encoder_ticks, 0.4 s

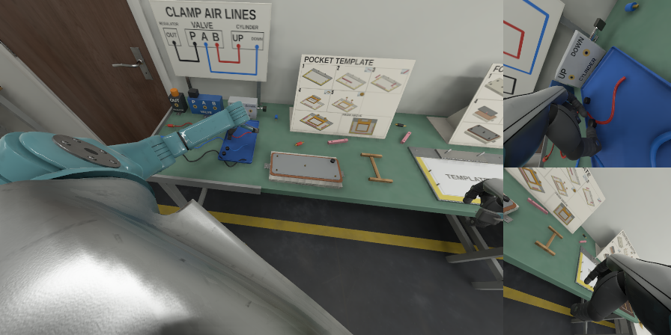R joints 80 55 -80 110 42 -69 47, 556 -269 154, 12 -19 -97, 98 18 9, 29, tips 15 16 125, 16 77 126, 6 44 74. L joints 30 42 -26 88 4 -89 54, 497 483 9, -18 27 -95, -73 -69 -5, 13, tips 18 -27 107, 17 -67 108, 6 -44 74. Torso joints 340. Base. Head 38 54. Camera 114 45 536, 46 36 -81, 62 -78 0
2957,2679,1140,3300,2524,1268,2588,29,15,16,125,16,77,126,6,44,74,2390,2530,1754,3055,2094,1041,2661,13,18,-27,107,17,-67,108,6,-44,74,340,0,0,2048,2484,2663

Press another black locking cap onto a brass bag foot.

2957,2679,1140,3300,2524,1268,2588,29,15,16,125,16,77,126,6,44,74,2389,2530,1754,3054,2093,1043,2662,6,18,-32,107,17,-62,108,6,-44,74,340,0,0,2048,2483,2662
